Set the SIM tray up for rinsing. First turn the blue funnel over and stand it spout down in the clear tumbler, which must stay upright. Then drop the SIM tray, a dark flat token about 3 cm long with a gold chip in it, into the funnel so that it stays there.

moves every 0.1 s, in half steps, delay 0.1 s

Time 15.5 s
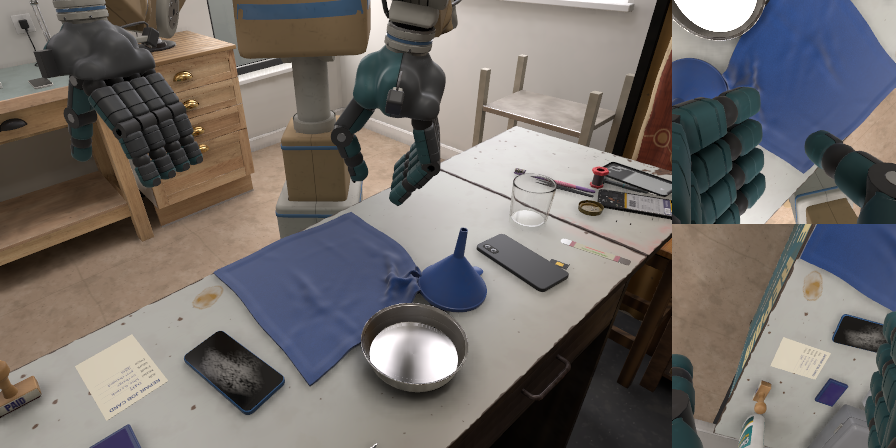C534 R419573406500600491590496456156t500404681i543593684m514593684r486593684l457593684e412535491 L515585404482598504403482517036t500532680i543470683m514470683r486470683l457470683e541542481

hold
hold
hold
hold
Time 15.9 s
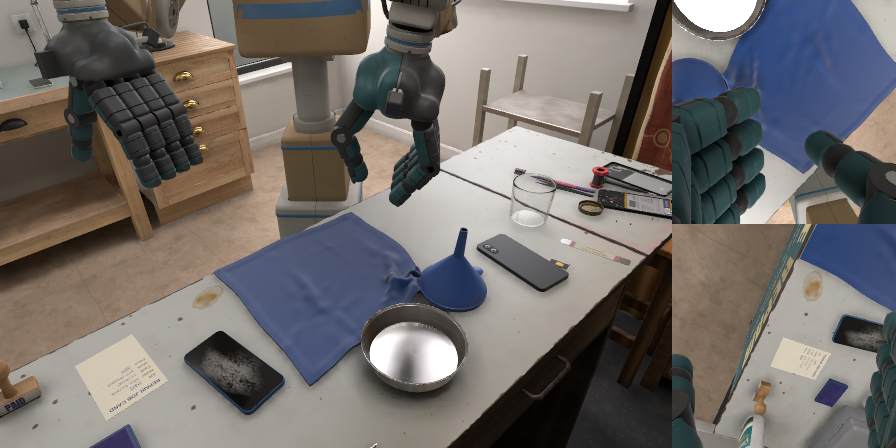C534 R419573406500600491590496456156t500404681i543593684m514593684r486593684l457593684e412535491 L515585404482598504403482517036t500532680i543470683m514470683r486470683l457470683e541542481

L498496505
L491502503499500504500
L481510500496500508500
L472518499493498511500
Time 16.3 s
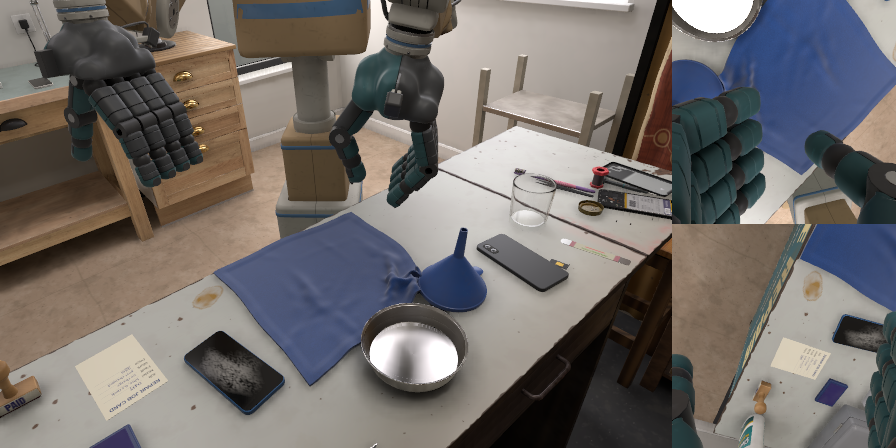C534 R419573406500600491590496456156t500404681i543593684m514593684r486593684l457593684e412535491 L512587403478598502404478517036t500532680i543470683m514470683r486470683l457470683e541543482

L463522498493498515500
L454528496492496520500
L446532495489494525500
L437534496489494529500
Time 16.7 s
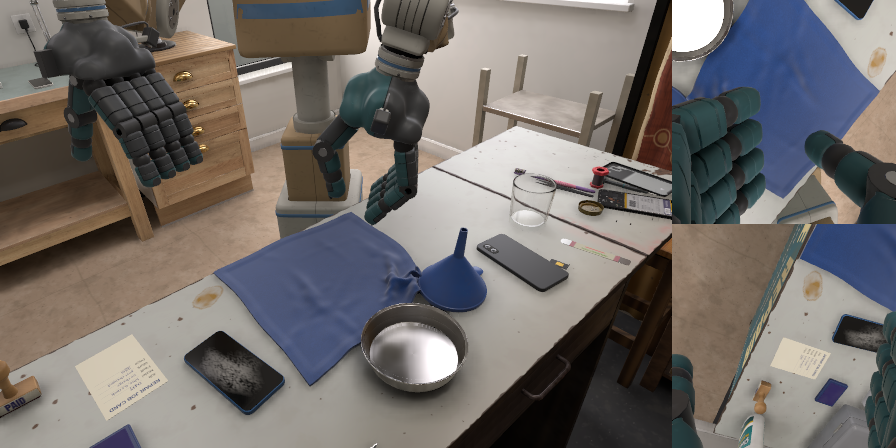C534 R419573406500600491590496456156t500404681i543593684m514593684r486593684l457593684e412535491 L503593401466594497407467516036t500532680i543470683m514470683r486470683l457470683e541549485

L431532496488492534500
L427530497488488538500
L423526499489482542500
L423518499490478546500
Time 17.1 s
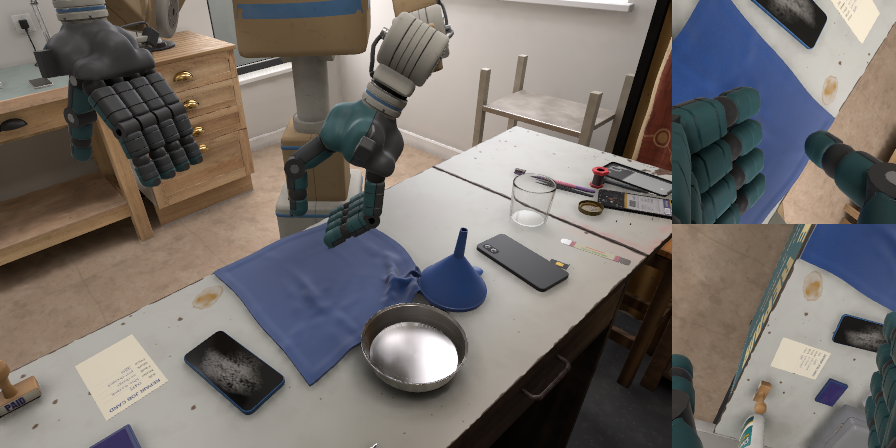C534 R419573406500600491590496456156t500404681i543593684m514593684r486593684l457593684e412535491 L487600399442581486418444512036t500532680i543470683m514470683r486470683l457470683e541559491

L428512499490476550500
L436506498492472551500
L446498497495466554500
L459488493498460558500
